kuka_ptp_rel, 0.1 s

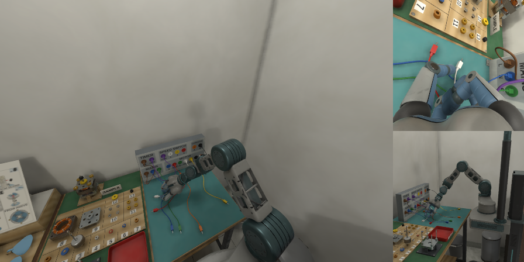R joints 73 -81 42 108 -36 0 44, 547 107 44, 30 64 -70, 90 -43 0, 21, tips 0 -22 158, -23 0 94, 0 18 158, 17 0 122. Torso joints 586. Base. Camera 23 126 760, 78 -35 -51, -41 -91 0

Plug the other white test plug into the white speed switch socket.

PTP_REL {A1 -1.23, A2 1.12, A3 2.05, A4 -2.04, A5 -0.74, A6 0.48, A7 -0.66}
GRIP(21.1)
